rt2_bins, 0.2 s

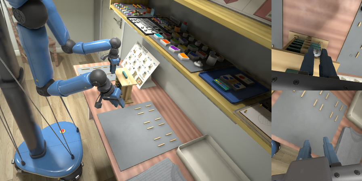R 420 -380 309, 53 0 -85, 65 -65 41, 31. L 496 27 234, 0 0 -100, -12 99 0, 17. Base. Camera 173 -966 954, 37 67 -64, 92 -35 17

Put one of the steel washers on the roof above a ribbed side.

0 128 128 128 128 128 128 171 151 98 136 128 128 141 222 128 128 128
